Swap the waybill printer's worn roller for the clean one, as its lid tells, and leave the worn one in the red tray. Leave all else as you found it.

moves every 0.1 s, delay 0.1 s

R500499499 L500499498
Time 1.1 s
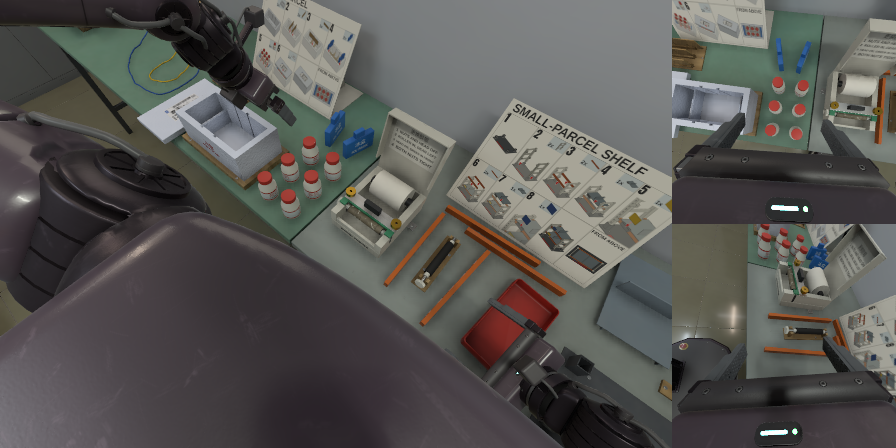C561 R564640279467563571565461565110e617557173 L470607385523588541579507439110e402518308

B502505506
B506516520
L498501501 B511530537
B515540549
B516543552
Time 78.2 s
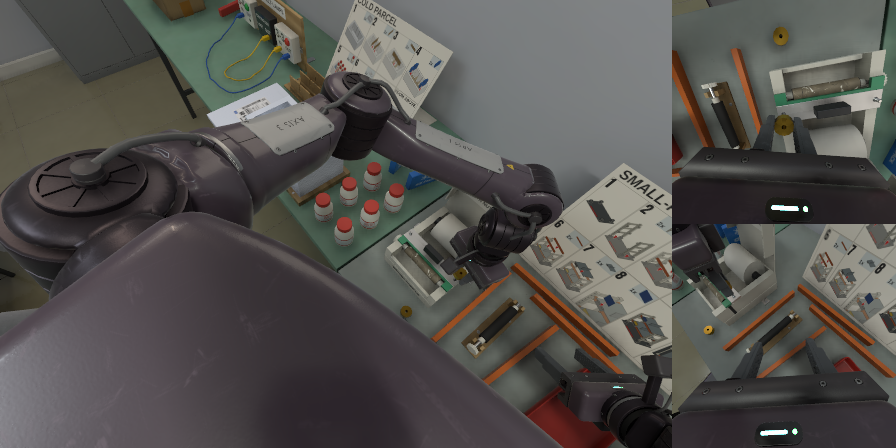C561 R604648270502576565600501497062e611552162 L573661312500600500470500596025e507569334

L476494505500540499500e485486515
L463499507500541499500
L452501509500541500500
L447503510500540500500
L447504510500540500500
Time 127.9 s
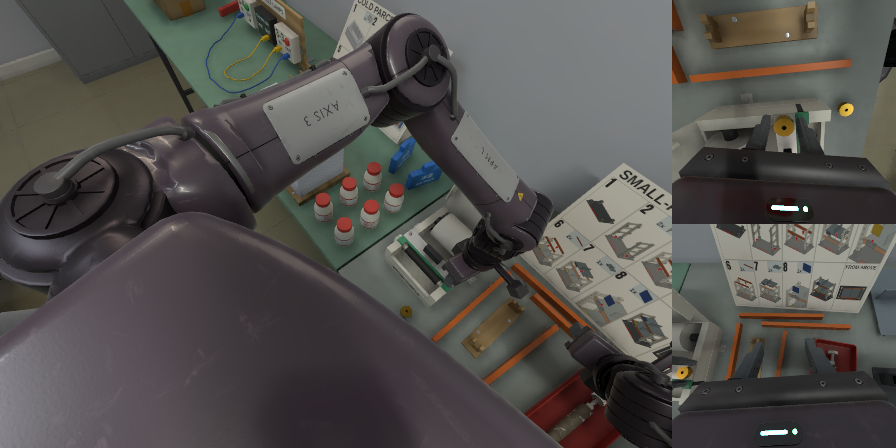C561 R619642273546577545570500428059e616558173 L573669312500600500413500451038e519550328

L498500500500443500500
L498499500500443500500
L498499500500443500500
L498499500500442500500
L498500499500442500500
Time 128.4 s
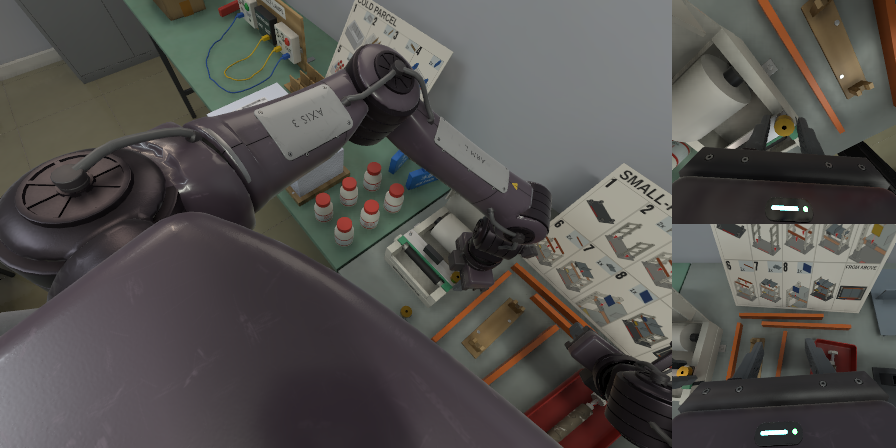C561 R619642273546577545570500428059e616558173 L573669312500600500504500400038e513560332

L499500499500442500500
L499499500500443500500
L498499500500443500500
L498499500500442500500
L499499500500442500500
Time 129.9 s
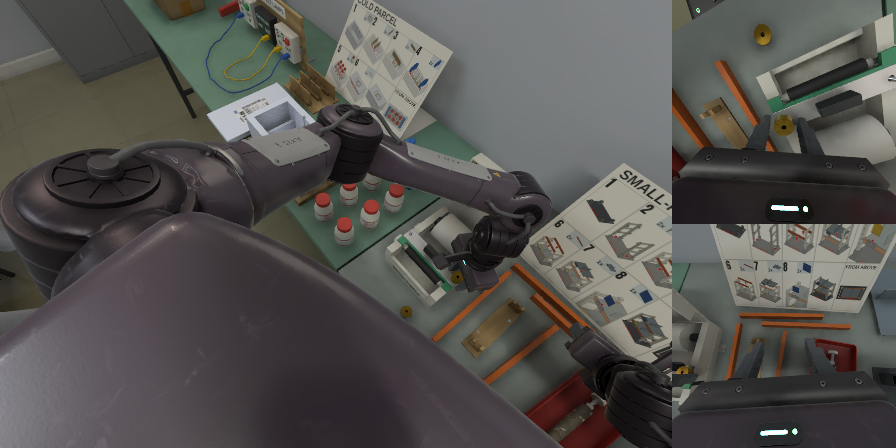C561 R619642273546577545570500428059e616558173 L573669312500600500475500597038e505578330

L499499500500442500500
L498500500499446500462e497510496
L498500500500467499500
hold
L498499500500499500500
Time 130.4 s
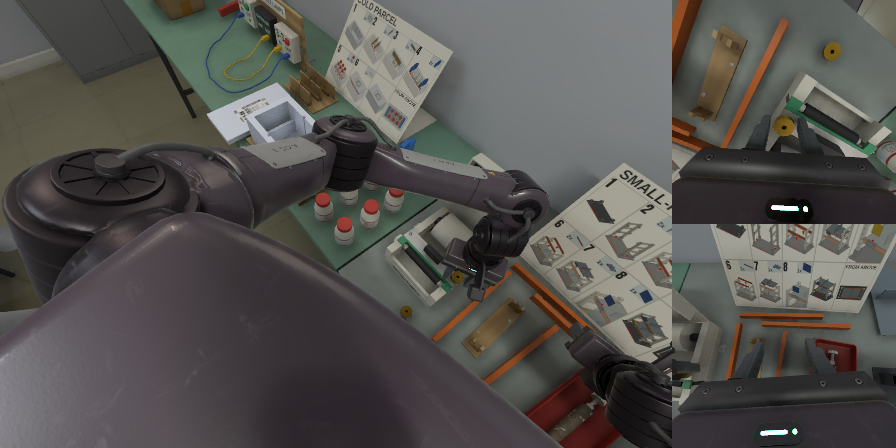C561 R619642273546577545570500428059e616558173 L573669312500600500411500546038e504582329

hold
hold
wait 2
L499499500500504500500
L499499500500525500500
L499499500500547500500
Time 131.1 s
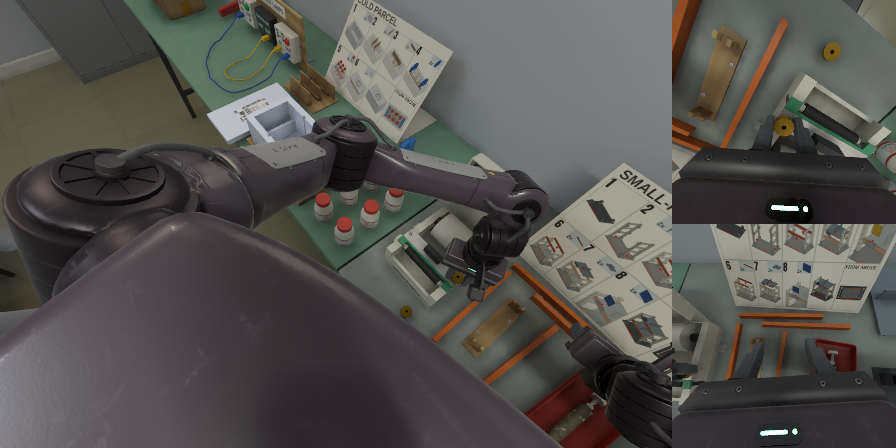C561 R619642273546577545570500428059e616558173 L573669312500600500412500547027e504582329

L499499500500556500500
L499499500500557500500e508484503
L499499500500558500500
L499499499500558500500
L499499499500558500500
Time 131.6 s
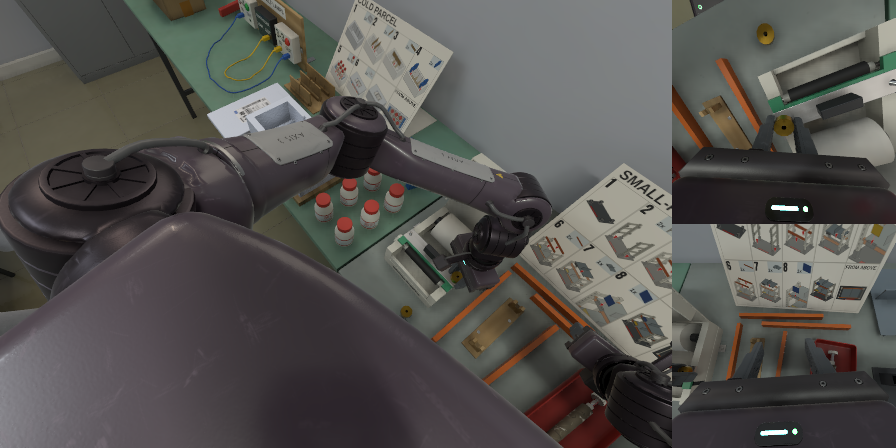C561 R619642273546576545570500428059e616558173 L573669312500600500494500600027e507575331

L499499499500558500500
L499499499500557500500e509483500
L499499499500558500500
L499499499500558499500
L499499499500558499500
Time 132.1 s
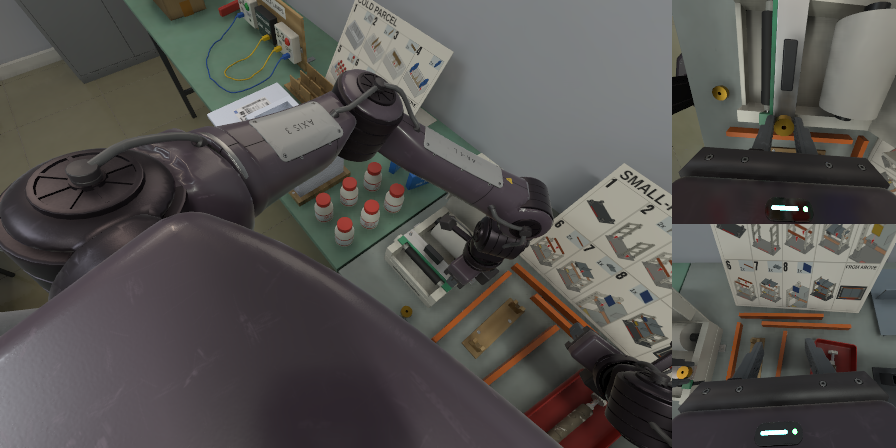C561 R619642273546577545570500428059e616558173 L573669312500600500581500559027e511567332

L499499499500558500500e510482496
L499499499500557500500
L499499499500557499500
L499499499500558499500
L499499499500558499500e510481493
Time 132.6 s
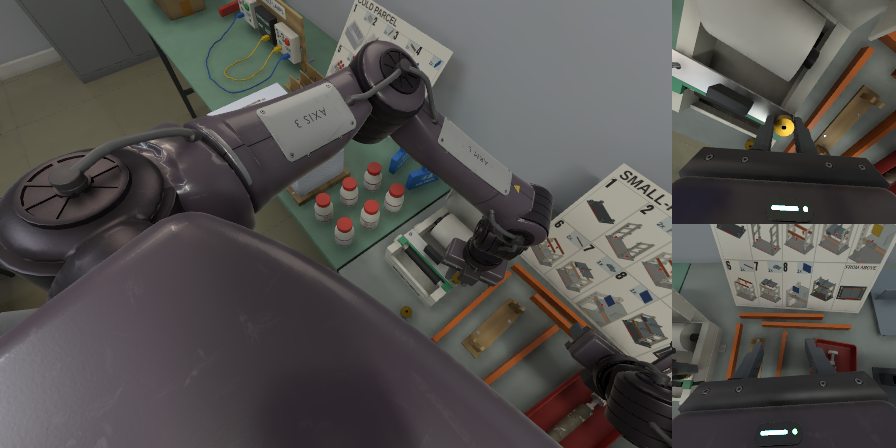C561 R619642273546577545570500428059e616558173 L573669312500600500583500444027e515557331

L499499499500558500500
L499499499500558500500e508491493
L499499499500557500500e501500498
L499499500500557499500e500501500
L498499500500558499500e501501500
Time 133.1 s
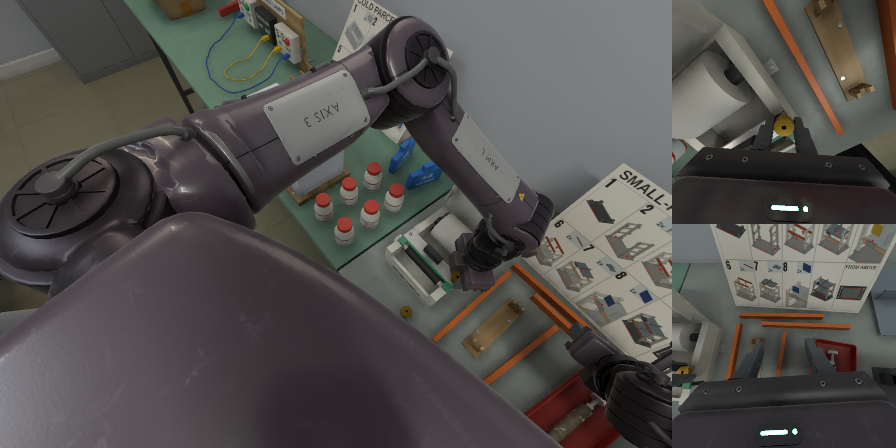C561 R619642273546577545570500428059e616558173 L573669312500600500486500401027e519550328

L498499500500558500500e501502499
L499499500500554500511e499504500
L499499500500533500500
hold
hold
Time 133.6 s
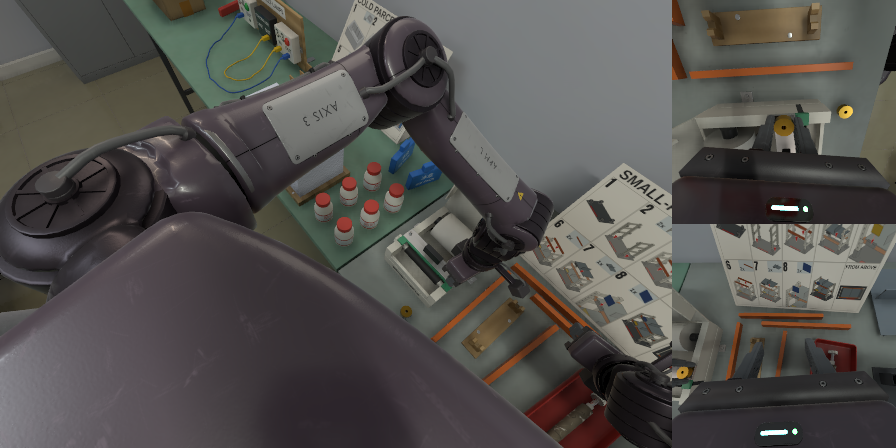C561 R618642273546577545570500428059e616558173 L573669312500600500412500452027e518551328

L498499500500500500500
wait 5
L498500500
hold
hold
hold
L498499500500475500500
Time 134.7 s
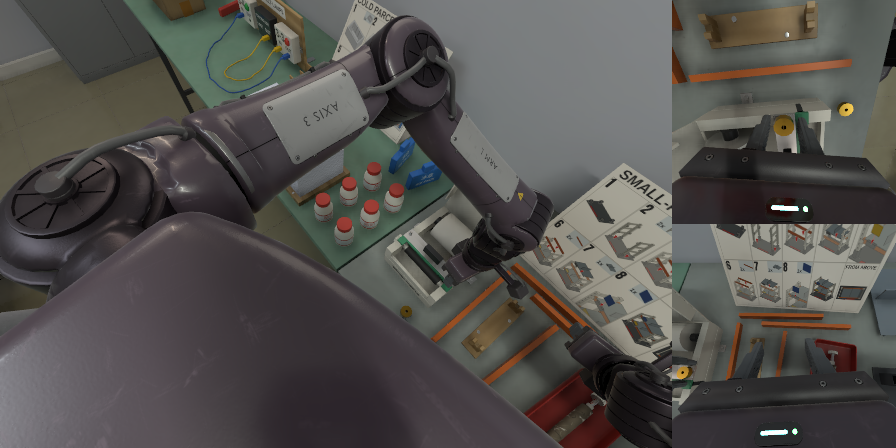C561 R619642273546577545570500428059e616558173 L573669312500600500410500456038e518550328

L499499500500450500500
L498499500500443500500
L498499500500443500500
L498500500500442500500
L498500500500442500500
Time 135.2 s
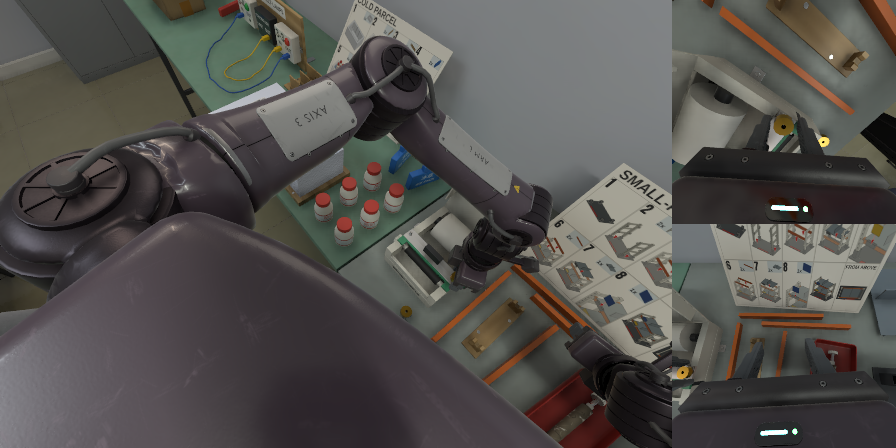C561 R619642273546577545570500428059e616558173 L573669312500600500472500404038e514558331

L499499500500442500500
L499499500500443500500
L498500500500443500500
L498500499500443500500
L499499500500442500500
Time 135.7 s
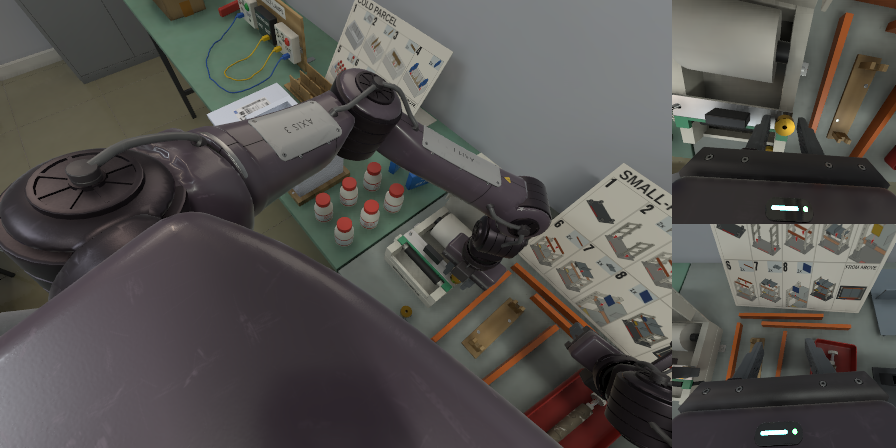C561 R619642273546577545570500428059e616558173 L573669312500600499574499432038e509568332

L499499500500442500500
L498500499500443500500
L498500499500442500500
L499499500500442500500e499510495
L499499500500442501500e502503496
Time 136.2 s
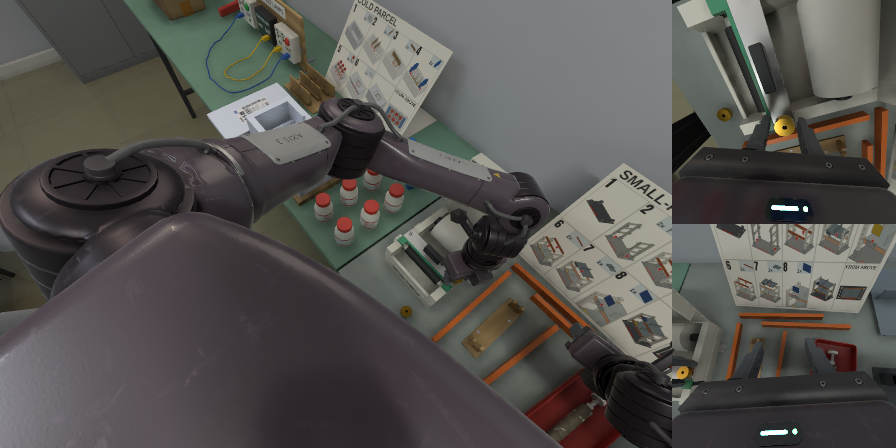C561 R619642273546577545570500428059e616558173 L573669312500600500597500526038e505577331

L499499500500443500500e502502497
L499499499500443500500e502501498
L498499500500442500500e501498500
L498499500500442500500e501501499
L499499500500442500500e502500498
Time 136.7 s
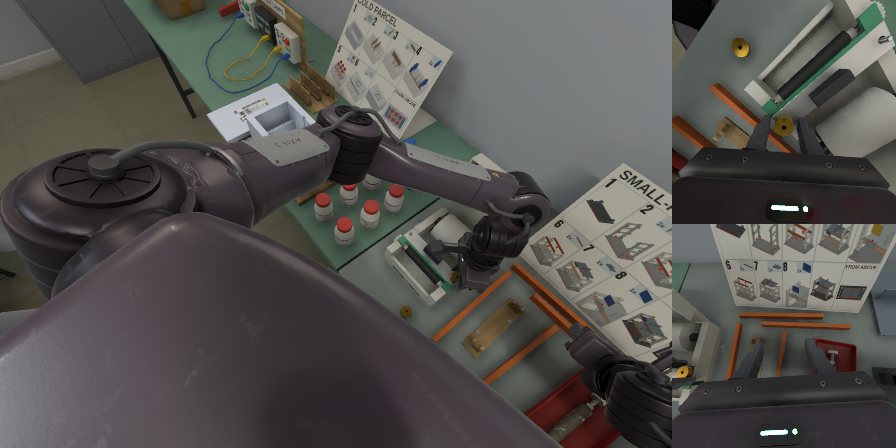C561 R619642273546577545570500428059e616558173 L573669312500600500508500600038e505578330

L499500499500443500500
L499499499500443500500
L497500499500446500462e498509496
L498499500500467500500
L499499501500489500500
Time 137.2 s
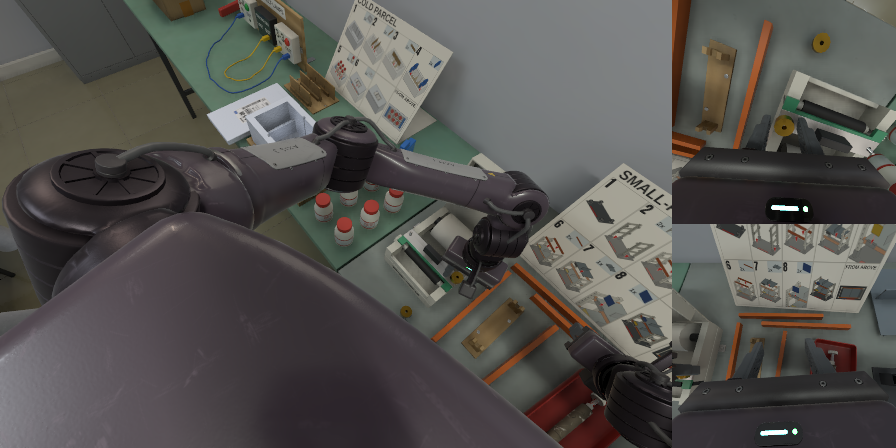C561 R619642273546577545570500428059e616558173 L573669312500600500415500553038e504582329

L499499500
hold
hold
hold
hold
L498499499500504499500
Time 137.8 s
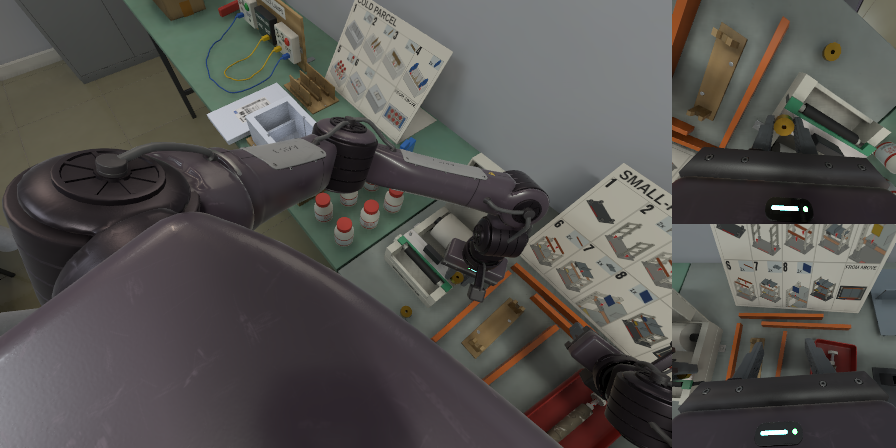C561 R618642273546577545570500428059e616558173 L573669312500600500410500545027e504582329

L498499499500525499500
L498499499500547500500
L498499500500557500500
L498499500500558500500
L498499500500558500500
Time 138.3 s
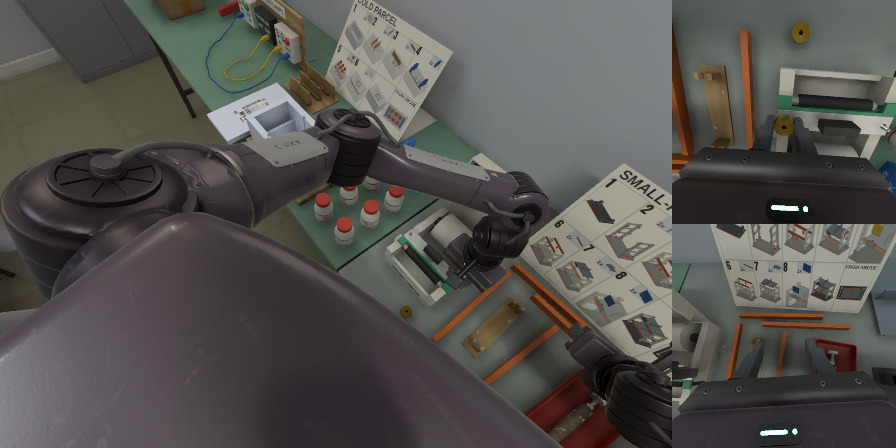C561 R618642273546577545570500428059e616558173 L573669312500600500451500587027e505579330

L498499500500558500500e507484503
L498499500500558500500
L498499500500557500500
L498499500500557500500
L498499500500558500500e509481500
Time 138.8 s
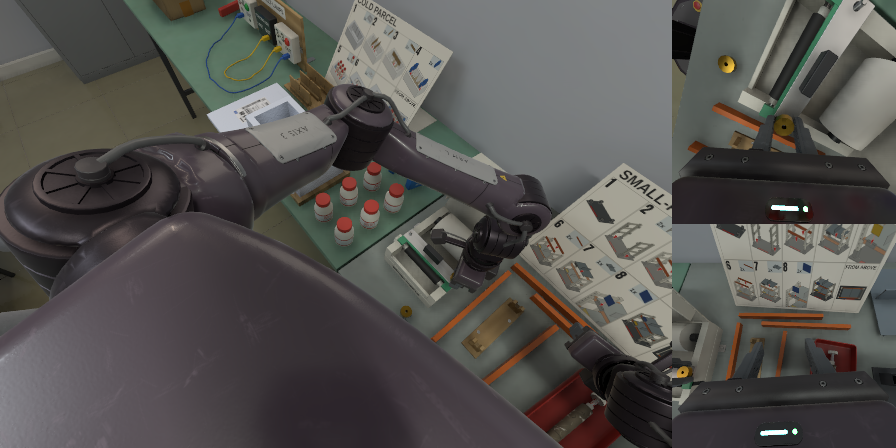C561 R619642273546577545570500428059e616558173 L573669312500600500557500582027e508571332

L498499500500558500500
L498499501500558500500
L498499501501558500500
L498499501501558499500
L498499501500558499500e512482495
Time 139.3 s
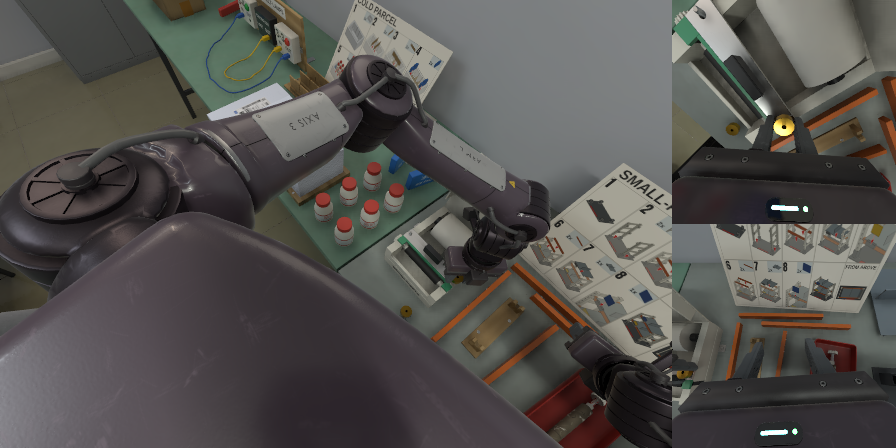C561 R619642273546577545570500428059e616558173 L573669312500600499600500496027e512562332

L498499500500558500500
L499499500501558499500
L499499500500557499500
L499499500500557500500e509489492
L499499500500558500500e503496496
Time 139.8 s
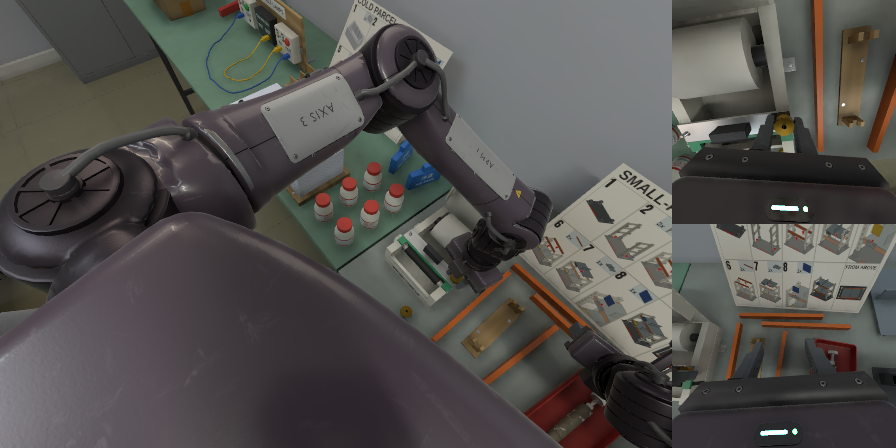C561 R619642273546577545570500428059e616559173 L573670312500600500530500405027e517552329

L499499500500558499500e502501499
L499499500500558499500e502501499
L499499500500558499500e503500498
L499499500500554500511e500503499
L498499500500533500500
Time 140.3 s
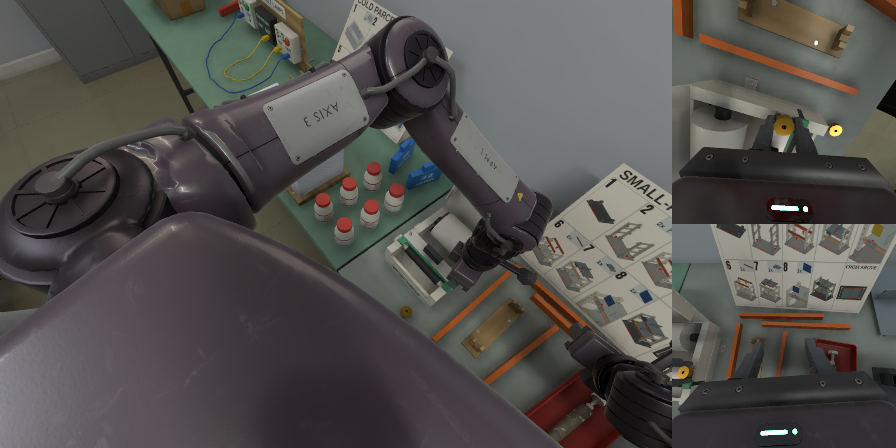C561 R619642273546577545570500428059e616558173 L573669312500600500435500424027e518550328

hold
hold
L498499500500500500500
hold
hold
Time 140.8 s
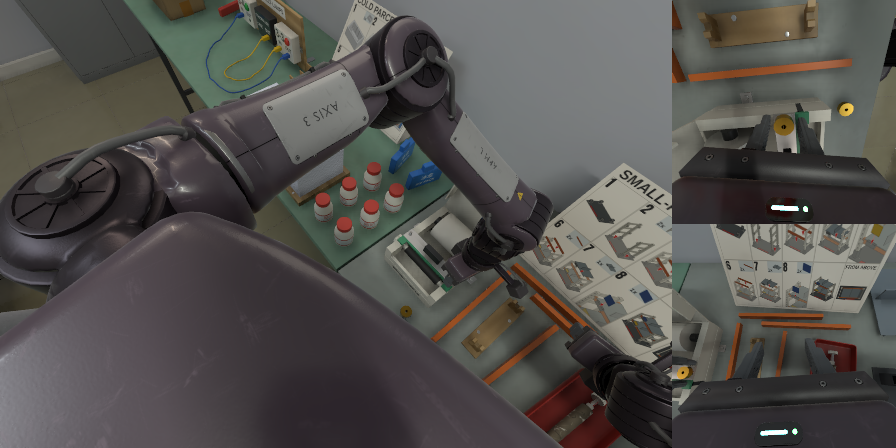C561 R619642273546577545570500428059e616558173 L573669312500600500410500455038e518550328

hold
L499500499500475499500
L499500499500450499500
L498499500500443500500
L498499500500443500500
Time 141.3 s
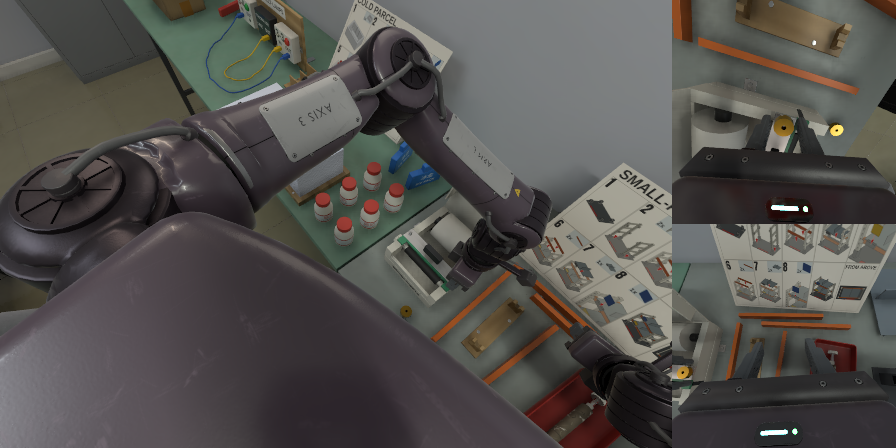C561 R618642273546577545570500428059e616558173 L573669312500600500442500419038e516554330

L499499500500442500500
L499499500500443500500
L498500500500443500500
L498500500500442500500
L498499500500442500500
